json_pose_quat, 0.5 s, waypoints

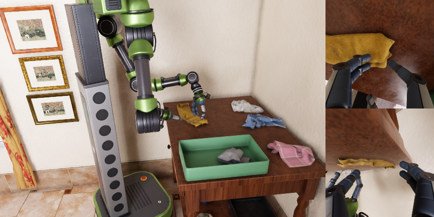R 319 -64 824, 69 46 -56, -55 84 0, 89, tips 0 -54 145, 12 52 147, -12 53 146. L 472 -126 822, -1 0 -100, -1 -100 0, 39, tips 0 29 146, 12 -28 147, -12 -28 147. Base. Camera -327 -1252 1542, 39 81 -43, 89 -46 -5
{"right": {"position": [0.319, -0.064, 0.824], "rotation": [0.451, -0.253, 0.845, 0.135], "gripper": 0.089, "thumb": [0.000, -0.054, 0.145], "index": [0.012, 0.052, 0.147], "middle": [-0.012, 0.053, 0.146]}, "left": {"position": [0.472, -0.126, 0.822], "rotation": [0.001, -1.000, 0.003, 0.003], "gripper": 0.039, "thumb": [0.000, 0.029, 0.146], "index": [0.012, -0.028, 0.147], "middle": [-0.012, -0.028, 0.147]}, "base": [0.000, 0.000, 0.000]}

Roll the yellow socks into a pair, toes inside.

{"right": {"position": [0.318, -0.064, 0.824], "rotation": [0.446, -0.254, 0.847, 0.136], "thumb": [0.000, -0.054, 0.146], "index": [0.012, 0.053, 0.147], "middle": [-0.012, 0.053, 0.147]}, "left": {"position": [0.486, -0.107, 0.803], "gripper": 0.040}}
